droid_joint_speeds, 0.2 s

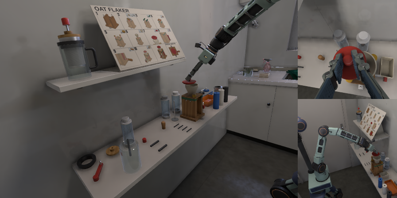R joints -36 23 -52 106 64 39 107, 643 7 281, 60 21 -77, 33 -94 0, 22. Torso joints 355. Base. Camera 136 790 480, 71 -62 -33, -68 -73 -11

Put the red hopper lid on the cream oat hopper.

[0.17, 0.06, 0.02, -0.05, 0.02, 0.09, -0.12, 0.88, 0.000, 0.000, 0.000, 0.00]
